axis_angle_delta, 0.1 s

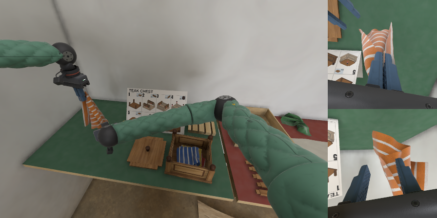R 710 233 200, 77 35 -53, -42 91 0, 43. L 769 318 362, 0 0 -100, 41 91 0, 2. Camera 152 -6 727, 79 -10 -60, -13 -99 0

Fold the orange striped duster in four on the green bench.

right position: 0.4 0.2 -0.2
left position: 0.0 0.0 0.0; rotation: 0.57 -0.81 -0.16 0.1
